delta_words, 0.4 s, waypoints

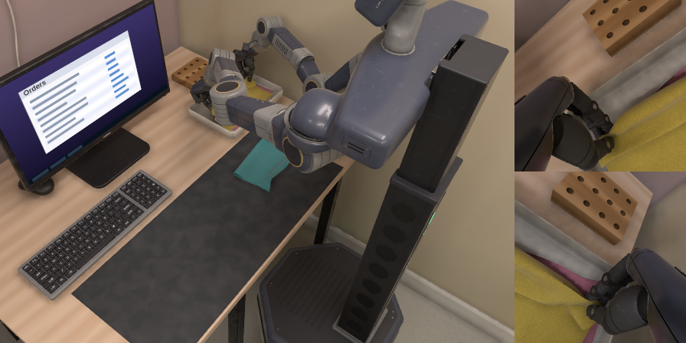R 4 1080 1425, 13 98 -16, -79 20 58, 0, tips 15 33 124, 24 45 124, 6 47 126, -10 43 56, -22 42 51. L -114 1079 1265, 19 98 -8, 79 -20 -58, 0, tips 15 -29 123, 23 -44 123, 6 -43 123, -10 -43 56, -22 -41 51. Base. Camera 1843, 3 74 67, 100 -4 0

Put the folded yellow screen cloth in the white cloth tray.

R left 2 away 1 tipaway 0t503528488i495488494m498486492r500500500l501499501 L left 1 away 1 tipaway 1 close 1t504475491i496511495m499510494r500500500l500500500 B500500500
